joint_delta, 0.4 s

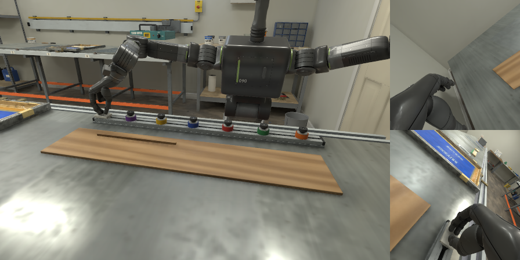R joints 138 76 -125 100 -118 98 -73, 474 -547 37, 2 0 -100, 5 -100 0, 4, tips 15 37 123, 23 57 124, 6 57 124, -9 41 60, -21 40 54. L joints 137 60 -71 85 87 -105 24, 502 384 332, 0 -1 -100, -100 0 0, 96, tips 15 12 123, 21 -106 124, 4 -106 125, -13 -107 122, -28 -104 102. Torso joints 134. Base. Camera 1186 -51 337, -89 -17 -42, -20 98 2

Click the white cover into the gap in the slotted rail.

R500500503501498503501498t501502500i500500500m500499500r500501499l500500500 L501500501499500500499500 B500500500
